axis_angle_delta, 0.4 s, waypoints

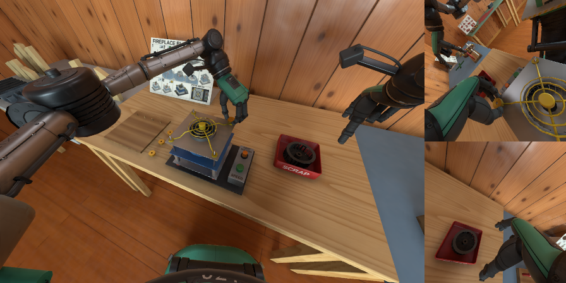R 437 -322 228, 0 0 -100, 82 -57 0, 96, tips 15 -12 123, 23 106 124, 6 106 126, -10 40 66, -22 39 60. L 525 -29 168, 2 -1 -100, 60 80 1, 18, tips 16 -31 124, 24 -64 125, 6 -64 125, -10 -43 56, -22 -42 51. Base. Head 4 41. Camera 142 6 482, 66 5 -75, 7 -100 -1

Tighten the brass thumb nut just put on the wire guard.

right position: 0.1 0.0 -0.1; rotation: 0.78 0.62 0.07 0.1; thumb: 0.0 0.0 0.0; index: 0.0 0.0 0.0; middle: 0.0 0.1 0.0; ring: 0.0 0.0 0.0; little: 0.0 0.0 0.0
left position: -0.1 -0.1 -0.2; rotation: 0.02 0.00 -1.00 32.2; gripper: 0.3; thumb: -0.3 -1.6 -0.5; index: -0.1 0.8 -0.2; middle: 0.0 1.0 -0.4; ring: 0.0 0.0 0.0; little: 0.1 0.0 0.1
base: 0.0 0.0 0.0
